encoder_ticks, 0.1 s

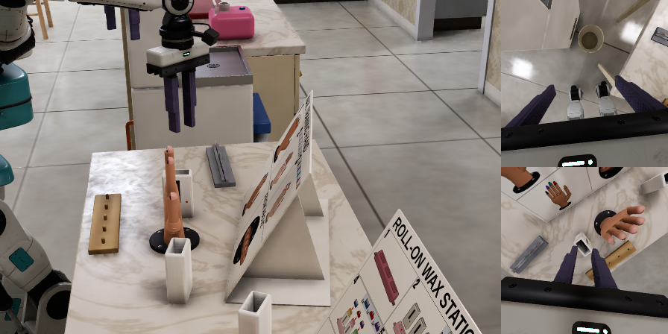R joints 24 128 -39 99 -57 77 64, 272 -586 226, 0 0 -100, -98 -19 0, 30. L joints 116 10 -94 81 115 -94 72, 441 -4 276, 0 0 -100, 0 -100 0, 128. Torso joints 346. Base. Camera -471 -1865 802, 53 74 -42, 81 -59 -1
2321,3501,1608,3178,1397,2925,2779,30,3365,2157,978,2971,3357,975,2863,128,346,0,0,2048

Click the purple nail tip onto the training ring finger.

2255,3415,1730,3176,1335,2951,2598,30,3365,2157,978,2970,3357,975,2862,128,346,0,0,2048
